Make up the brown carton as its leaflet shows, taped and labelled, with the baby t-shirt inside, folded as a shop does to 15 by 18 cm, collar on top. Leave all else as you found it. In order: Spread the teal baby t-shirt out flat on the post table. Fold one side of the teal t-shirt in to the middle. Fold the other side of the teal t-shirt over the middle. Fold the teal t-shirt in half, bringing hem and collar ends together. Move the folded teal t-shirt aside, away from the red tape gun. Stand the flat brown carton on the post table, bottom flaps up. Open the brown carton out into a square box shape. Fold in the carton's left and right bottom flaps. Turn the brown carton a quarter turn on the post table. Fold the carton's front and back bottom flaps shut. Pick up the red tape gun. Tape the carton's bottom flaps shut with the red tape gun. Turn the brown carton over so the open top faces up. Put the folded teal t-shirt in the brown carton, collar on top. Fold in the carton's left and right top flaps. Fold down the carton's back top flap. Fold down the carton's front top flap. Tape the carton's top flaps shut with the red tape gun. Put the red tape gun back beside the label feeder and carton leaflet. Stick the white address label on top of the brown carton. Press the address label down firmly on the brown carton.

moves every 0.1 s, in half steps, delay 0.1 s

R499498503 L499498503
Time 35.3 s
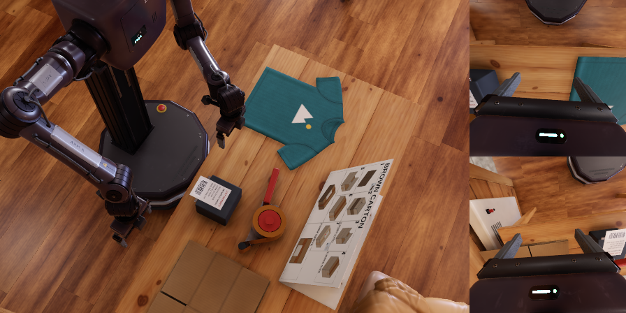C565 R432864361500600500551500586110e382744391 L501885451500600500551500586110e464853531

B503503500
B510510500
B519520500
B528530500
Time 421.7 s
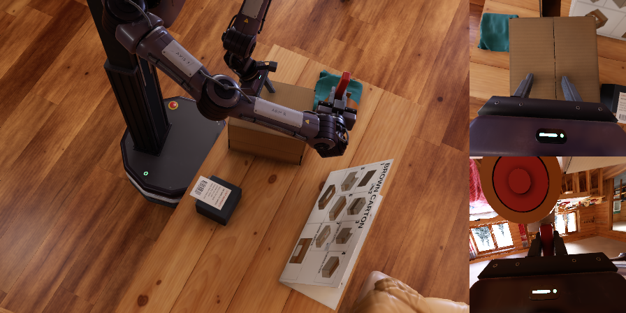C565 R581821455521526594403493524022e493765413 L532855465547586483466500406058e532752529

R489480506
R489480506
R489478506500500506500
R489478506
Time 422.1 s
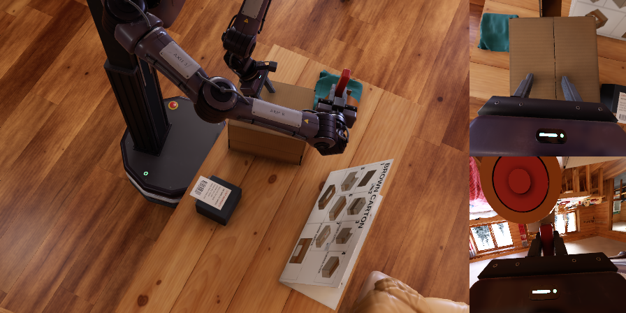C565 R581818455522526594403494524022e491763410 L532855465547586483466500406058e532752529

R489478506502500506500
R489480506
R489480506502500506500
R490482508
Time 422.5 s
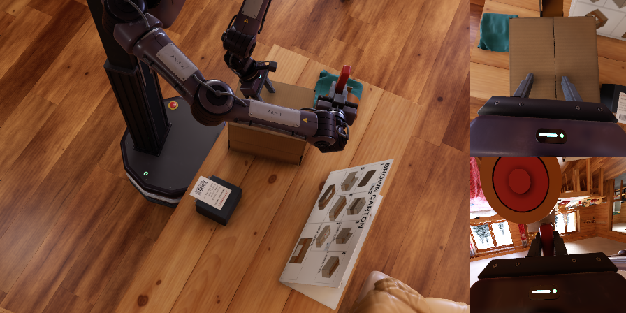C565 R580814455522526594403495524022e489762408 L532855465547586483466500406058e532752529

R491486505
R492488507
hold
R491494505
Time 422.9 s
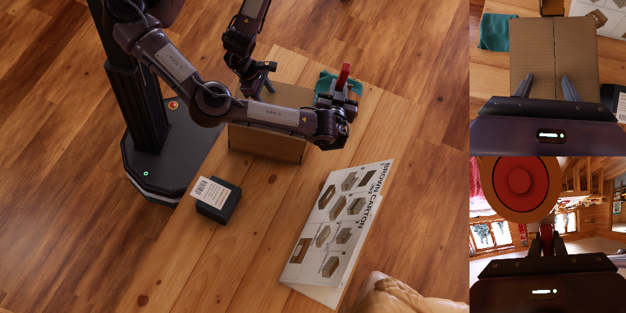C565 R580811455522526594403496524022e488762407 L532855465547586483466500406058e532752529

hold
hold
hold
R490494508499500504500
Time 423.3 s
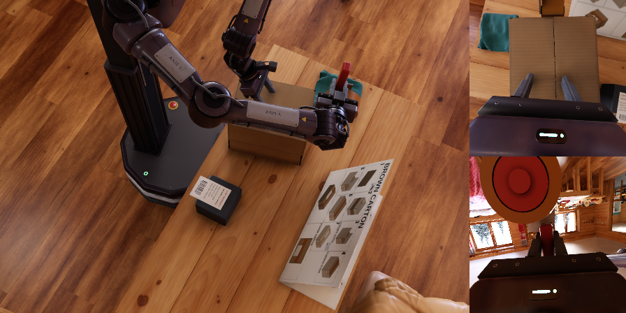C565 R580811455522526594403496524022e488762407 L532855465547586483466500406058e532752529

R487488506501500502500
R485484505501500502500
R486484507501500502500
R490486508
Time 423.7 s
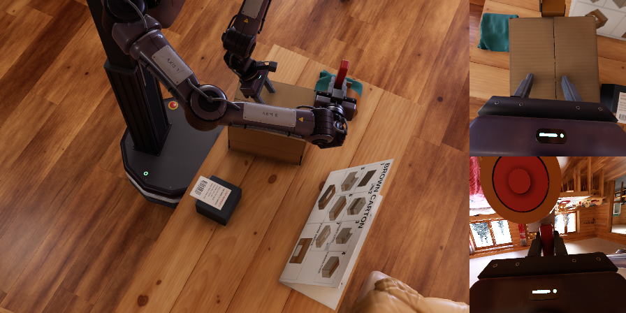C565 R578808456523526594403498524022e485762404 L532855465547586483466500406058e532752529

R493490505
R495492504
R495490504
R493490505
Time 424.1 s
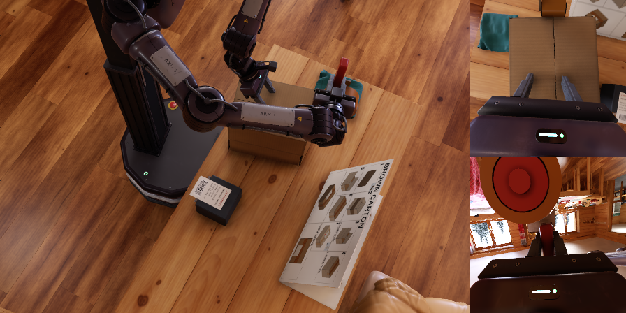C565 R578807456522526594403497524022e485761404 L532855465547586483466500406058e532752529

R493492505
R493494505
R493494505
R491494505
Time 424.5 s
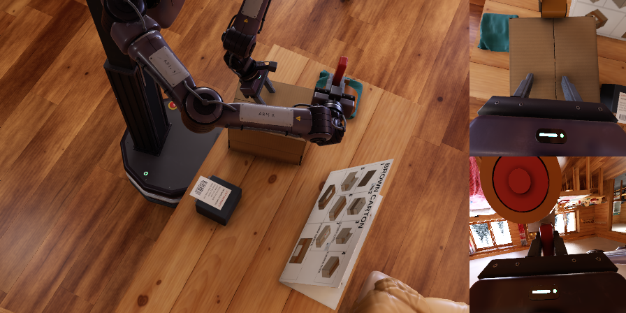C565 R577806456522526594403496524022e484761403 L532855465547586483466500406058e532752529

R489496506
R487496506
R483496506
R481496507
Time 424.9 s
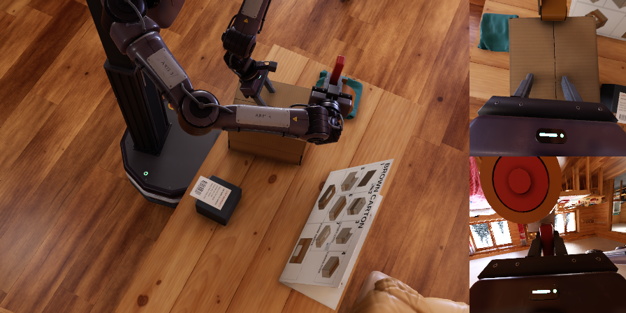C565 R574806457522526594403496524022e481762401 L532855465547586483466500406058e532752529

R479498507
R477496508
R475496509
R475498509
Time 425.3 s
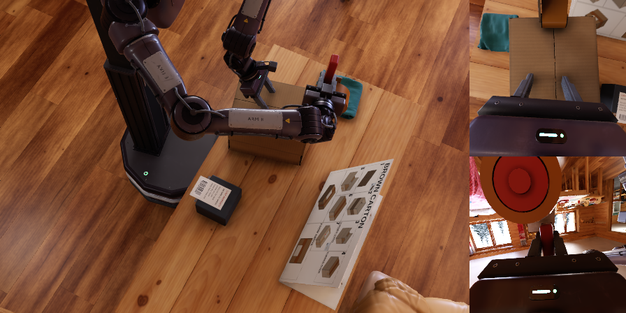C565 R570806458522526594403496524022e476764398 L532855465547586483466500406058e532752529

R478496510
R477496508
R479496507
R481498507
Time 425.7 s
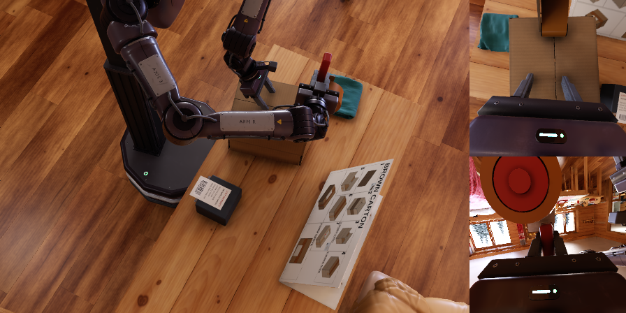C565 R565806459522526594403496524022e472765396 L532855465547586483466500406058e532752529

R486496507
R489498506
R491498505
hold
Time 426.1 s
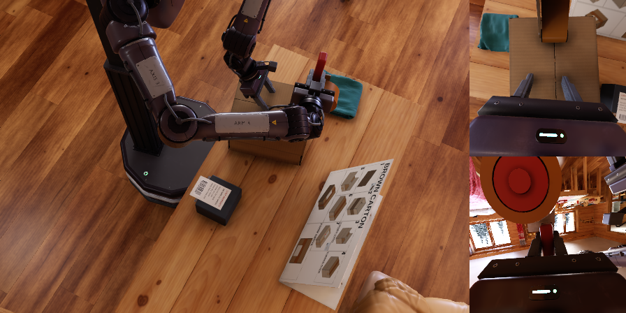C565 R563806460522526594403496524022e470766395 L532855465547586483466500406058e532752529

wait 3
R499498503
R501498502
hold
hold
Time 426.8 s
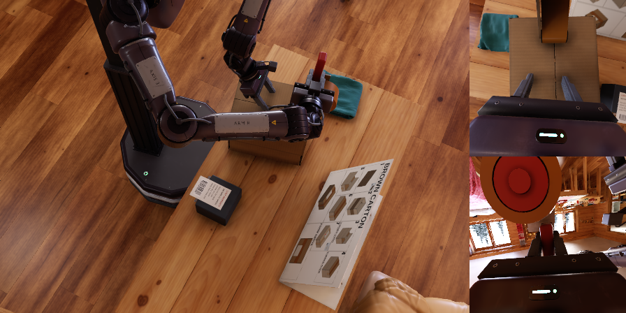C565 R563806460522526594403496524022e470766395 L532855465547586483466500406058e532752529

hold
R501496502
R506496500
R515494499
R518494498
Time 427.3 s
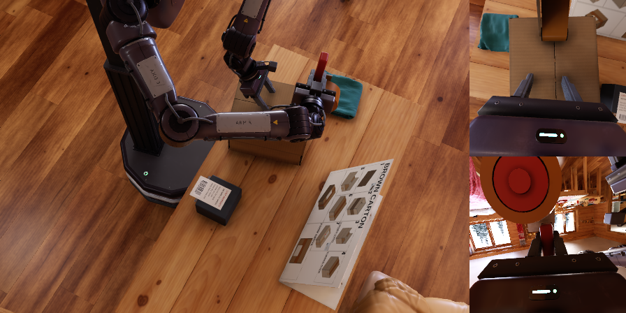C565 R565806459522526594403496524022e472766396 L532855465547586483466500406058e532752529

R520494497
R520496497
R520498497
R523498498
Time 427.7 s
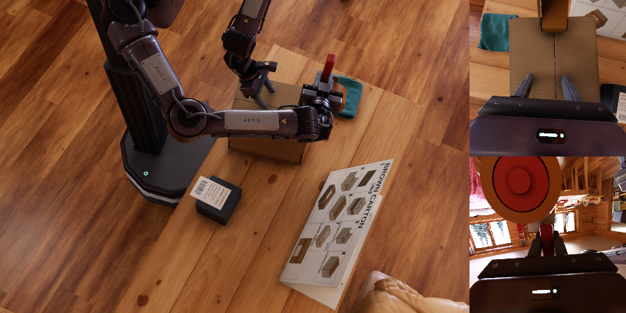C565 R570805458522526594403496524022e477764398 L532855465547586483466500406058e532752529

R523498498
R520496497
R514498497
R510498499
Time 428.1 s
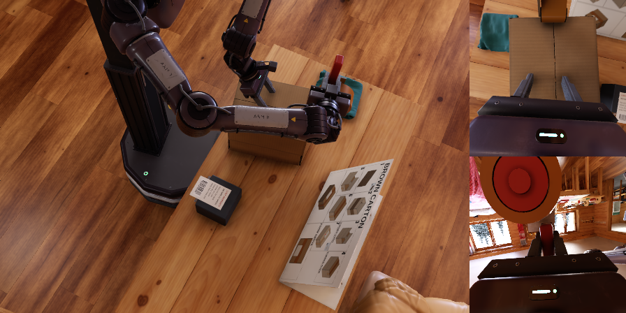C565 R575806457522526594403496524022e482762401 L532855465547586483466500406058e532752529

hold
hold
hold
hold
R497500503
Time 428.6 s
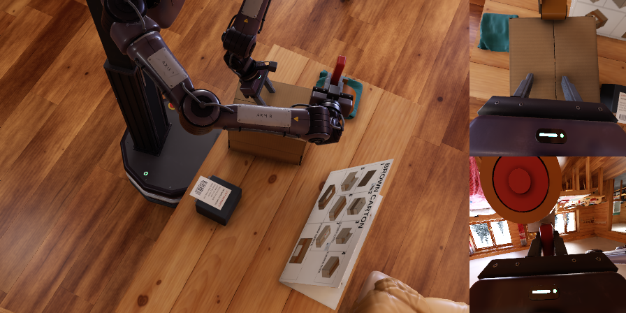C565 R576806456522526594403496524022e483762402 L532855465547586483466500406058e532752529

R499502504
R499504504
hold
hold
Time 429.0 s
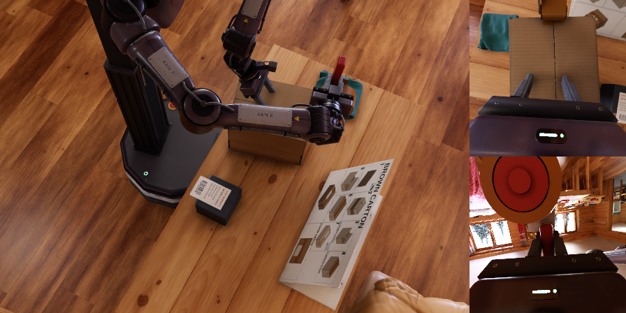C565 R576806457522526594403496524022e483762402 L532855465548586483466500406058e532752529

hold
R497502503
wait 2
R493502505
R487502506
R483502506
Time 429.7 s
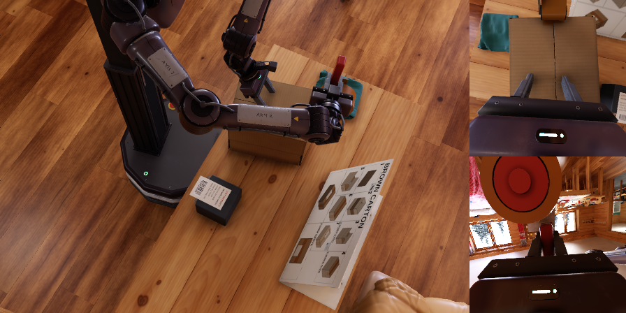C565 R575806457522526594403496524022e482762402 L532855465547586483466500406058e532752529

R481504507
R481504507
R481504507
R481502507
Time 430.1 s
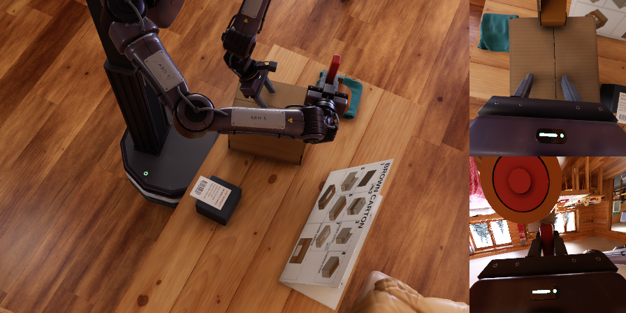C565 R572806458522525594403496524022e479764399 L532855465548586483466500406058e532752529

R481502507
R481502507
R481502507
R482502508
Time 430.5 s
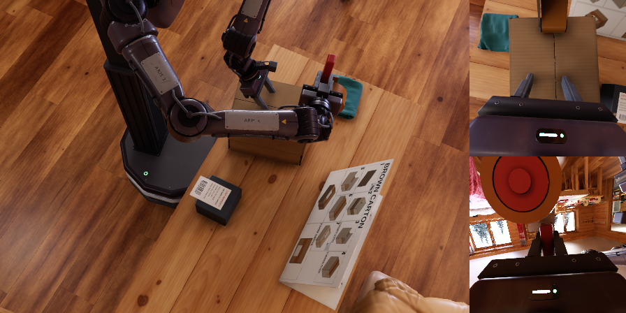C565 R568806458522525594403496524022e476765398 L532855465548586483466500406058e532752529

R481502507
R481502507
R483502506
R484502508
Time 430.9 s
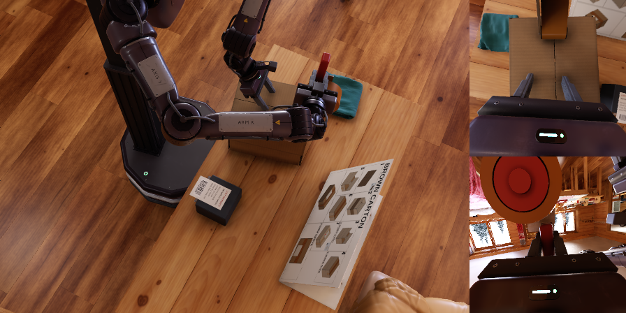C565 R565806459522525594403496524022e471766396 L532855465548586483466500406058e532752529

R482502508
R485502505
hold
hold
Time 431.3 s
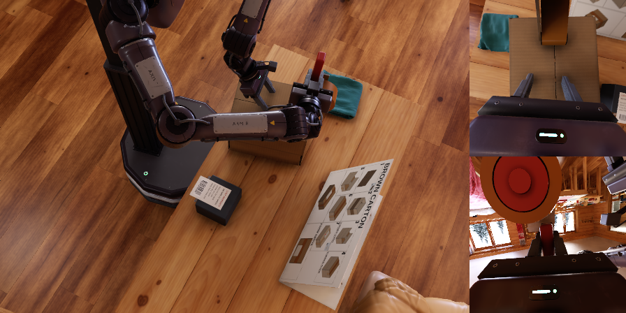C565 R562806460522525594403496524022e469767395 L532855465548586483466500406058e532752529

hold
L500504506
L500500506
L499494504
L499488504
L499484504
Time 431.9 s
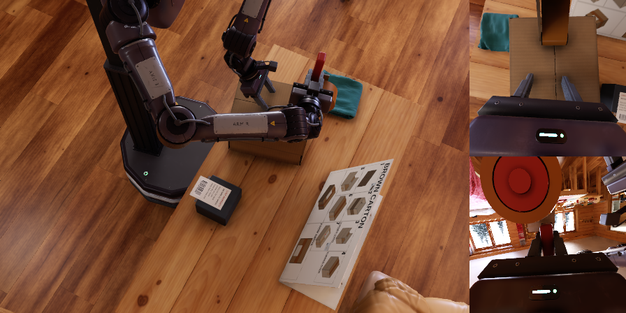C565 R562806460522525594403495524022e469767395 L532854466547587483466500406058e533751529

L499486504500500500497
L499492504498500501500
L499496504497500503500
L499498509494500508500
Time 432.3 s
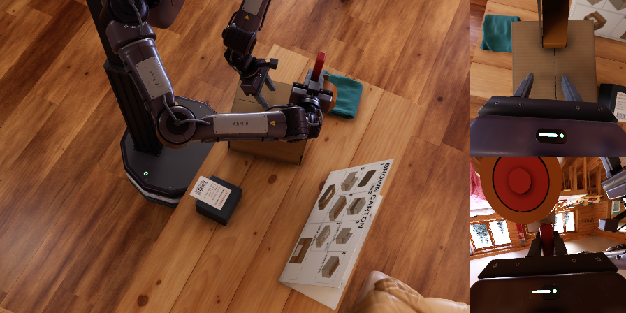C565 R562806460522525594403496524022e469767395 L532852466547587483466499406058e534750531

L501500515490502514497
L501502521488502521500
L502502525485502524497
L502500525482504527500
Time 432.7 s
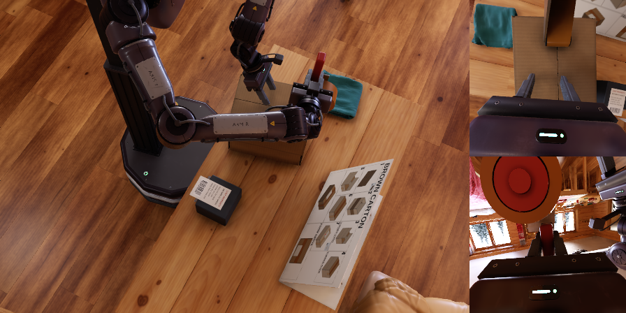C565 R562806460522525594403496524022e469767395 L533852469535590476466488407049e539748544

L502500525481504530497
L501500527480502533500
L502500529478502533497
L501500527479504531500e501506582
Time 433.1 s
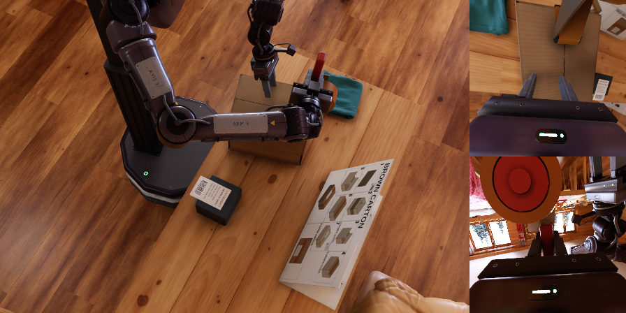C565 R562806460522525594403496524022e469767395 L534852474517592464469470410046e542748559

L502500525481504530497e497508569
L502500525484502527500e494508557
L502502525485502524497
L501502521489502518500
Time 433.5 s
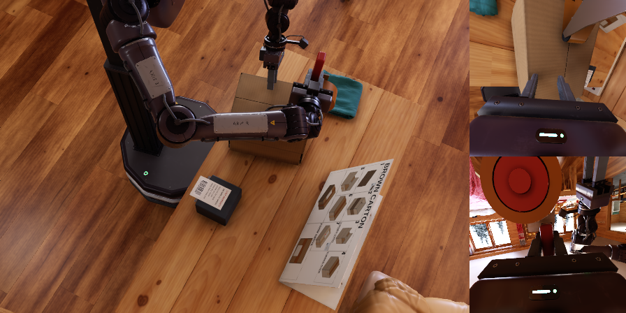C565 R562806460522526594403495524022e469767394 L534852479494586449477449417037e541750578

L499502515492502513497
L498506511
L498506505499500503497
L498510505
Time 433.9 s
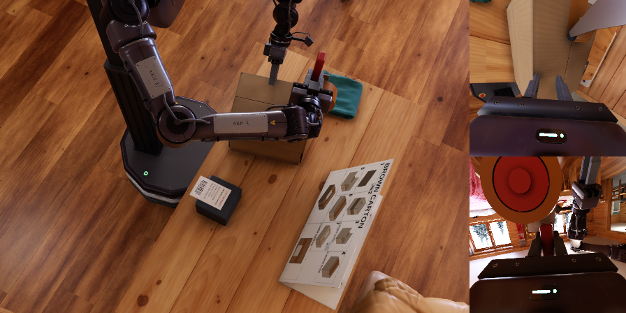C565 R562806460522526594403495524022e469767394 L535852481486582444480442421029e540751582

L497512503502500499497
L497514503
L497514503502500499497
L497514503
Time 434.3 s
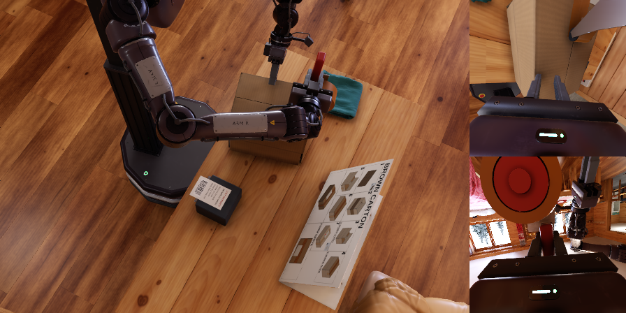C565 R562806460522526594403496524022e469767394 L535853481486581444480442421022e540752582

L497512503503500501497
hold
L496510501502500499497
hold
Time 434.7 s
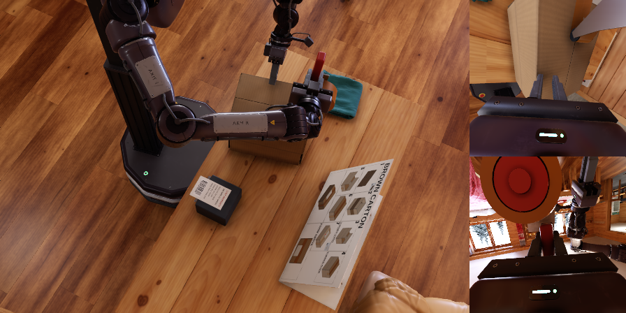C565 R562806460522526594403495524022e469767395 L535854482486582444481442421015e540752582

L496508501502500499497
hold
L496506499501500502497
hold
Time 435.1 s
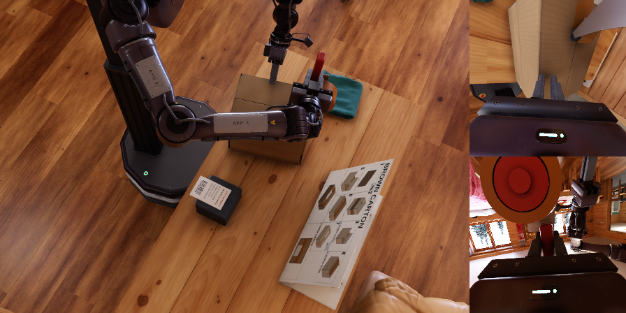C565 R562806460522526594403495524022e469767395 L535854482486582444480442421007e540752581

L496504499500500500497
hold
L497502499
hold
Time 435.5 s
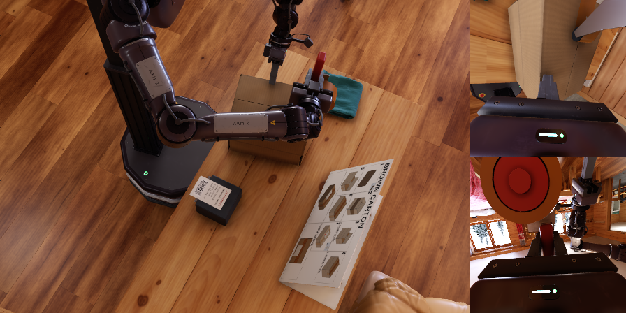C565 R562806460522526594403495524022e469767394 L535855482486582444481442421000e540752581

L498504501
hold
hold
L498504501
L498506501
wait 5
R495502504499500496500
R491502505
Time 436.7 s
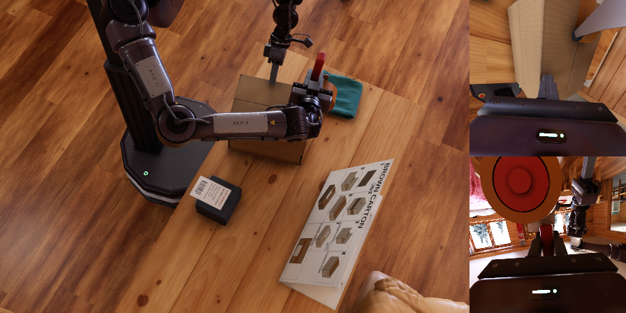C565 R562806460522526594403496524022e469767394 L535855482485581444481442421000e540753581

R489500504498500494500
R483500506498500494500
R479502507498500494500
R475502509497500492500
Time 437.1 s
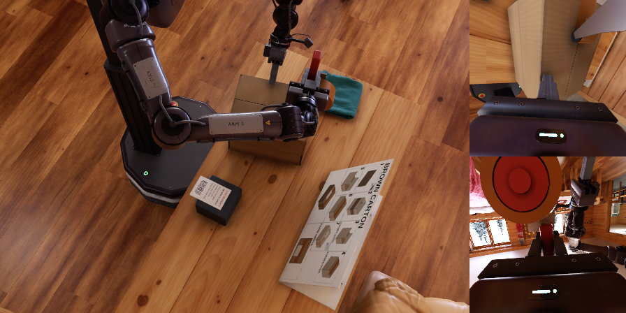C565 R559806461523525594403500524022e465768393 L535855482485581444481442421000e540753581

R473502507497500492500
R468502507497500492500
R465502508497500491500
R463502511497500491500
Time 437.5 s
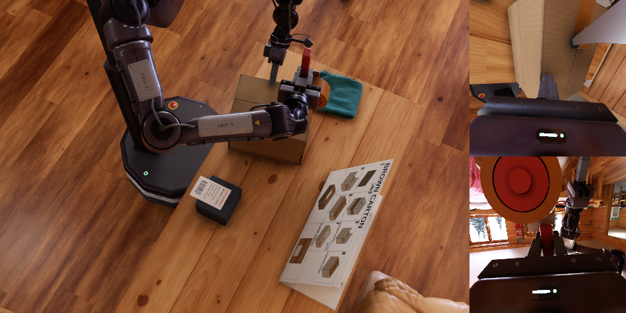C565 R553805462525525593403507524022e458768390 L535855482485581444481442421000e540753581

R462500511497500491500
R460500512496500489500
R458502513496500489500
R457502511496500489500
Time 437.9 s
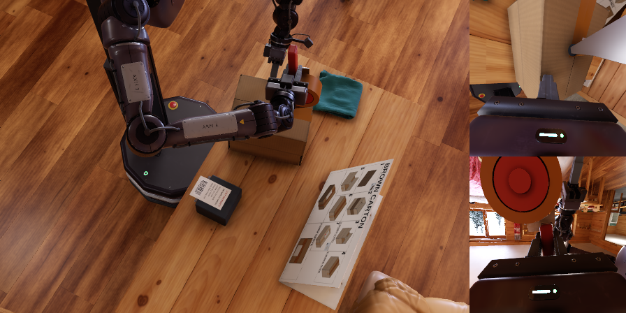C565 R545805465528525593404516524022e449767388 L535855482485581444481442421000e540753581

R455502511497500491500
R456502513497500491500
R458502513496498489500
R458502513496498489500
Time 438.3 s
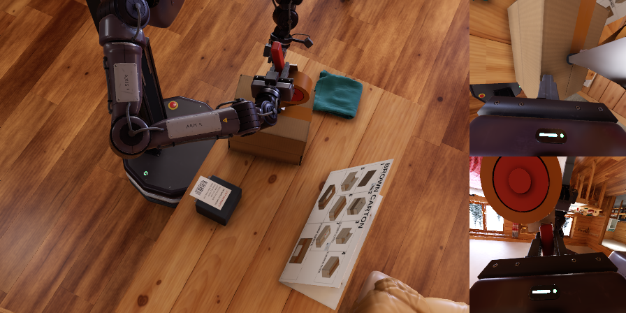C565 R536805467530525592406524524022e441765386 L535855482485581444481442421000e540753581

R458502513497500491500
R458502513497500491500
R459504510497500491500
R462504511497500491500
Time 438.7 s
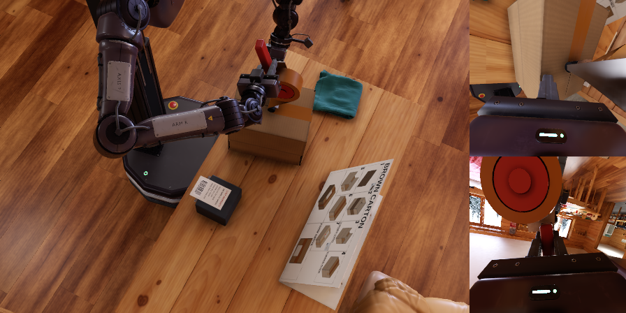C565 R528806469532524592409533523022e433761385 L535855482485581444481442421000e540753581

R463504511497498491500
R465504510497498492500
R469504509498500494500
R472504510496500495500
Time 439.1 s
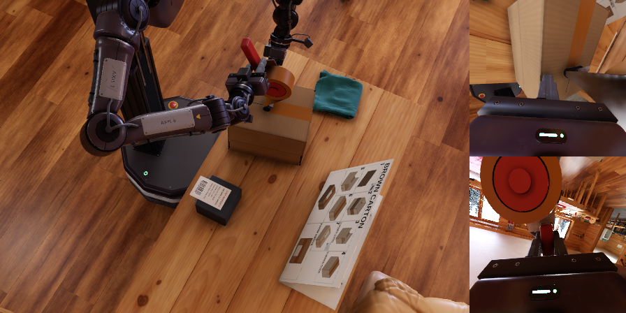C565 R520806471534523591411540523022e428757384 L535855482485581444481442421000e540753581

R475504509496500495500
R479504507499500496500
R481504507499500498500
R485504505
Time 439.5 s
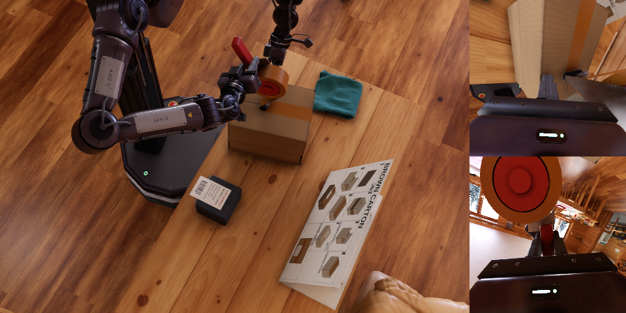C565 R516807472535523591413544522022e426755384 L535855482485581444481442421000e540753581

R489504504500498500500
hold
hold
R499502503499500504500
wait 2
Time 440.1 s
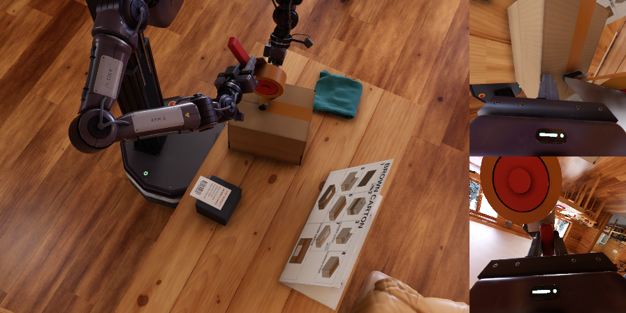C565 R515807472535523591414546522022e425754384 L535855482485581444481442421000e540753581

hold
R503502501 L503504501 B498499500
R507502502 L507504502 B496499500
R509502501 L511504500 B495498500
R513502502 L513504502 B493498500
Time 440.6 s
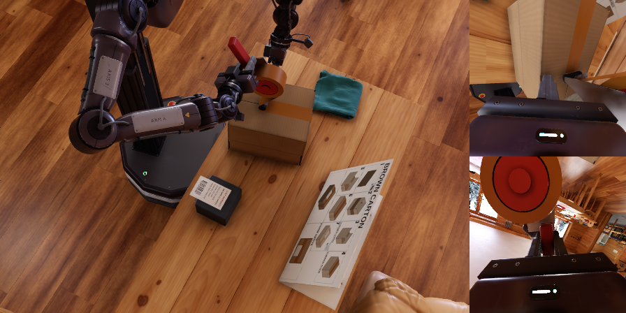C565 R515807472535523591414546521022e424755384 L535855481485581444481442421000e539753581

R518502502 L520504502 B491497500
R520502502 L522506501 B490497500
R522502503 L524504502 B489496500
R527502503 L528504501 B487496500
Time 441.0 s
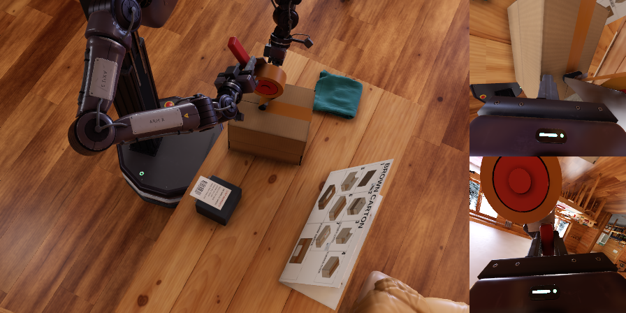C565 R515807472535523591414546521022e422758384 L535855481485581444481442421000e534752580

R530502502 L530506502 B486495500
R530502502 L530504502 B486495500
R530502502 L532504501 B485495500
R532502501 L532506501 B485495500
